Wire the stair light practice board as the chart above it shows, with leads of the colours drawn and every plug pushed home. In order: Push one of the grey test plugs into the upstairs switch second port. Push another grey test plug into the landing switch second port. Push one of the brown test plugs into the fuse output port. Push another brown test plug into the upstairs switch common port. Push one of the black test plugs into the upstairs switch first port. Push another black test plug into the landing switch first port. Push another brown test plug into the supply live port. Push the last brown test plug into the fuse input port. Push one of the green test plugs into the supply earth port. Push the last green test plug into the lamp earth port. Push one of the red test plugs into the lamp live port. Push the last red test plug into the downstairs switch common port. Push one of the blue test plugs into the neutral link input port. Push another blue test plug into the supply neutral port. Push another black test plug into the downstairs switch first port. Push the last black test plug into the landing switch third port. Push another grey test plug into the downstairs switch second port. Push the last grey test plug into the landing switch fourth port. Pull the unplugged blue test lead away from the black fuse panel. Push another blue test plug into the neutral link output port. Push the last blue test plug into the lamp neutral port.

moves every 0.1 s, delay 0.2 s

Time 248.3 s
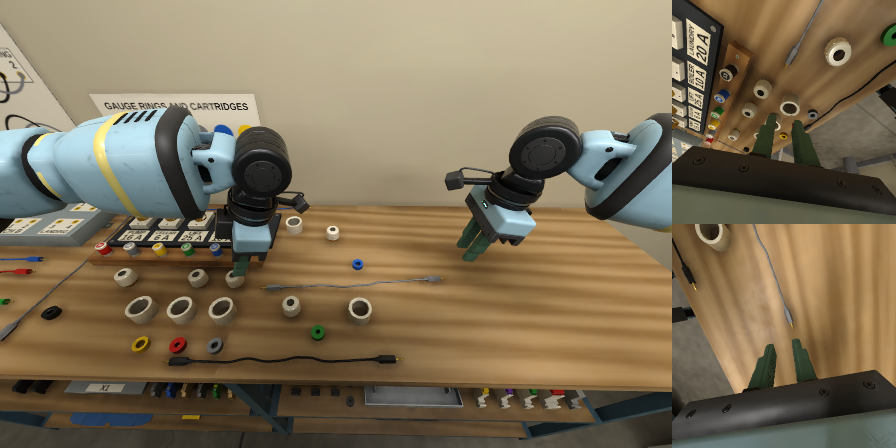C542 R562585325489599500502500600024e622534271 L455584315457590494531509405023e407525292 E500542

R499505505500495499500 L519508509494509514500e550493509
L518509509494509514500e551495506
R500501501500499500500 L518510508494509513500e548498503
L516513507495507510500e543501501
R499499500 L513518506497506508500e538502499
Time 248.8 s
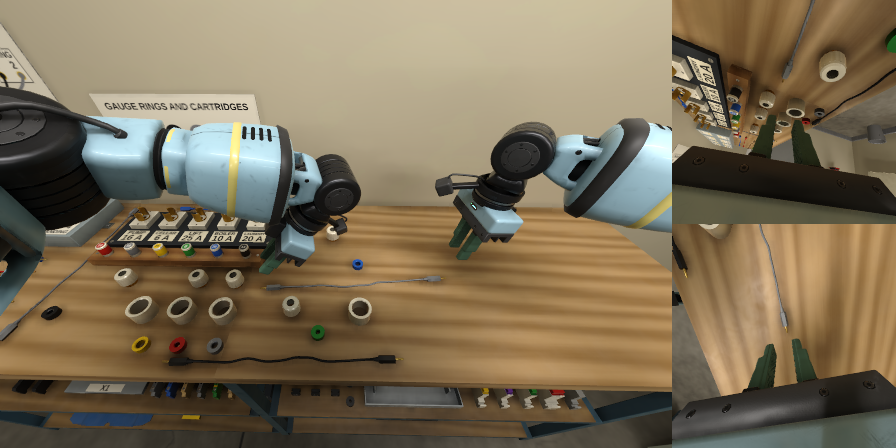C542 R562588328491600499493500600024e620534273 L465589320434575494513503401023e433522296 E500542

L508522504498504506500e529505499
L504522502499502503500e518511501
L501519501499501501500e507510501
L500513500
L500506500
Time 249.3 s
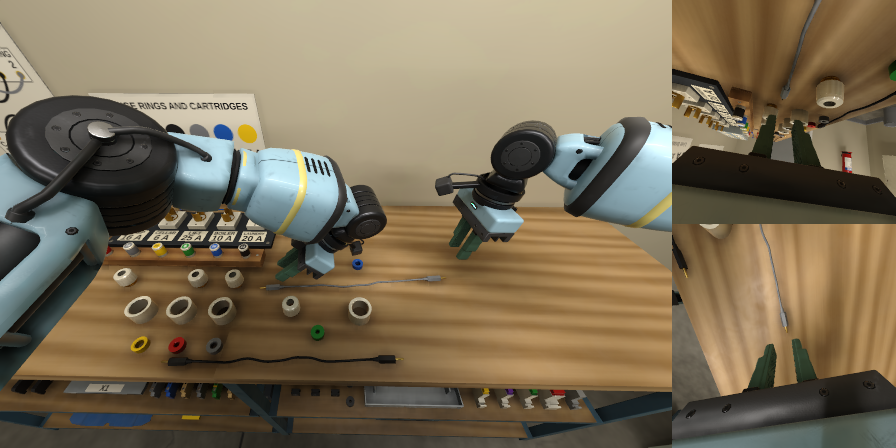C542 R561587328491600499493500600024e620534273 L469599321427568495506500400023e447525296 E500542

hold
hold
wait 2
L498505501500500500496
L496511501
L492517501
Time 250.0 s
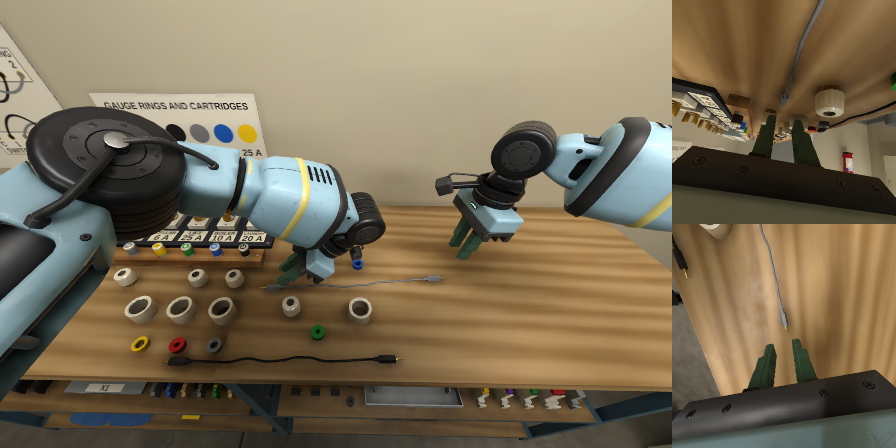C542 R561588328491600499493500600024e620534273 L469601322427568495506500400023e447527296 E500542

L489520502
L488519501
L489516500
L491510500
L494506500
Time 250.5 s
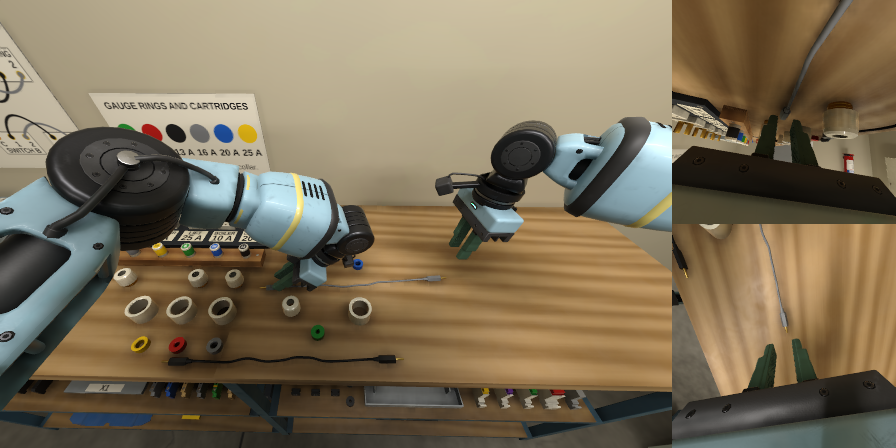C542 R561588328491600499493500600024e620534273 L464610322427568495506499400019e444532298 E500542

L497503500
hold
hold
L500500500500500500481
hold
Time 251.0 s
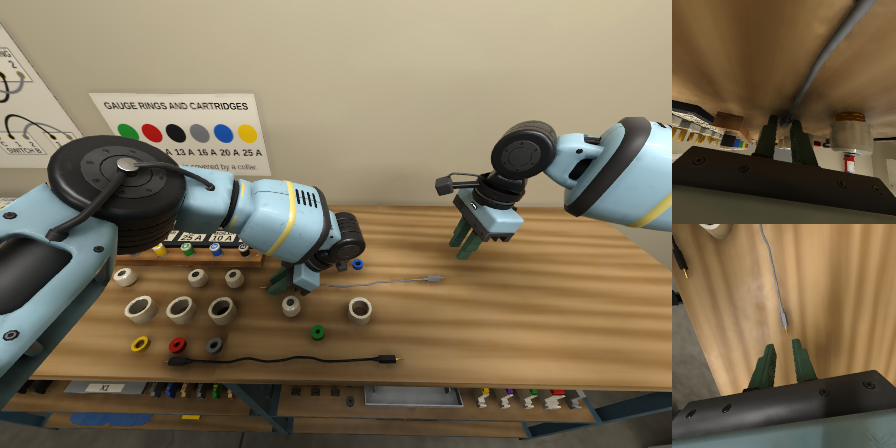C542 R561587328491600499493500600024e620534273 L462612322427568495506500400019e443533298 E500542

hold
hold
L500499500
L500497500
L500495500500500499500
R499500500500500498500 L501492499501500497500
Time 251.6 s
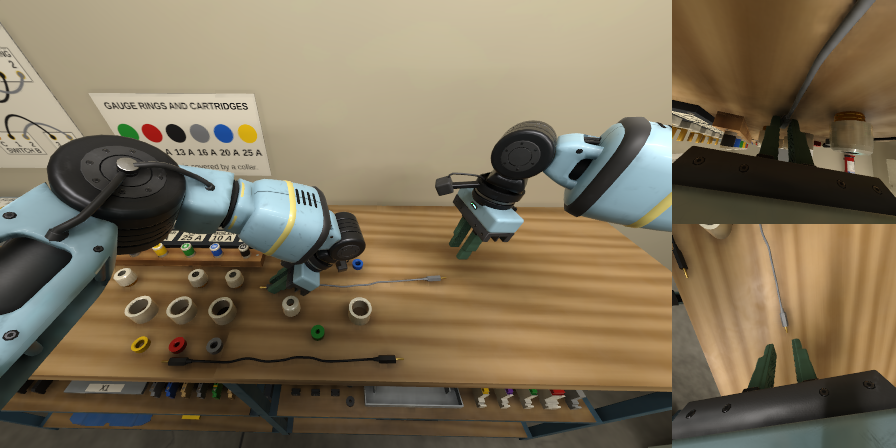C542 R561588328491600499493500600024e620534273 L462612322427568495506500400013e443533298 E500542

R497501500500500495500 L502490500501500495500
R495502500501500492500 L503490500500500491500e487487499
R494503500501500489500e486492511 L503492500500500488500e481484498
R492504500501500486500 L503493500501500485500
R490504500501500484500 L505494501501500482500
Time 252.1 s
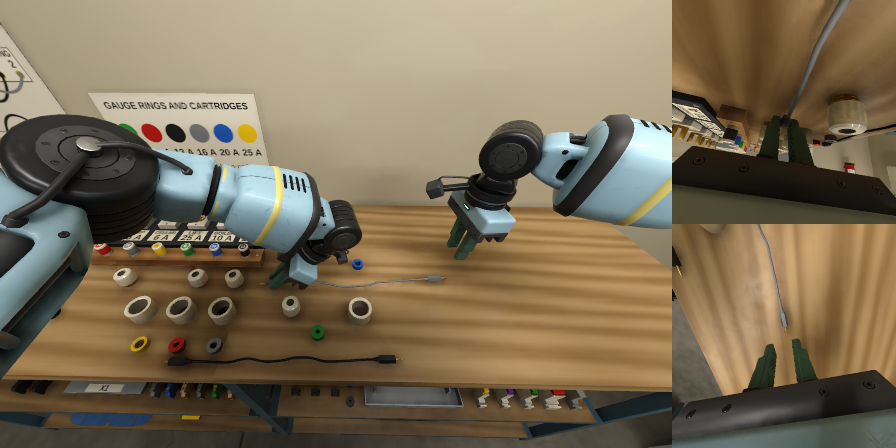C542 R560588328502600500493500600024e616532277 L463607322436577496506500400013e436527297 E500542

R489506499501500483500 L505496501501500481500
R489504500502500483500 L505495501501499482500
R489504499502500482500 L505495500501499482500
R489504499501500482500 L506494500501500482500
R488504500501500483500e462493517 L506494500502500482500
